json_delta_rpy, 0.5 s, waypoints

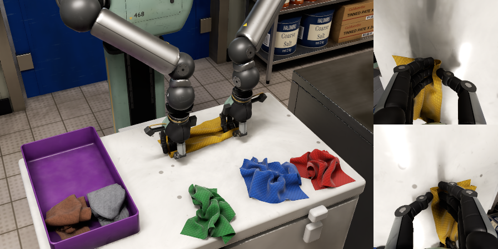R 505 -101 870, -21 0 -98, -98 1 21, 10, tips 0 -14 144, 23 14 146, 0 13 147, -23 13 146. L 492 113 867, -21 2 -98, 98 -1 -21, 5, tips 0 10 142, 23 -13 145, 0 -12 145, -23 -12 145. Base. Camera 1491 -527 1780, -72 34 -60, 43 90 0

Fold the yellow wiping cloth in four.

{"right": {"position": {"x": -3.0, "y": -0.3, "z": -2.1}, "rotation": {"roll": -0.1, "pitch": 0.3, "yaw": 0.1}, "grip": 0.04, "thumb": {"thumb_x": 0.0, "thumb_y": 1.0, "thumb_z": 0.6}, "index": {"index_x": 0.0, "index_y": -8.7, "index_z": 0.1}, "middle": {"middle_x": 0.0, "middle_y": -4.3, "middle_z": -0.8}, "ring": {"ring_x": 0.0, "ring_y": -9.3, "ring_z": 0.1}}, "left": {"position": {"x": -1.5, "y": 0.2, "z": -2.1}, "rotation": {"roll": 0.0, "pitch": 0.1, "yaw": 0.0}, "grip": 0.00, "thumb": {"thumb_x": 0.0, "thumb_y": -3.5, "thumb_z": -0.2}, "index": {"index_x": 0.0, "index_y": 2.5, "index_z": 0.0}, "middle": {"middle_x": 0.0, "middle_y": 2.8, "middle_z": 0.1}, "ring": {"ring_x": 0.0, "ring_y": 3.1, "ring_z": -0.1}}, "base": {"forward": 0.1, "left": 0.0, "turn_left": 0.0}}
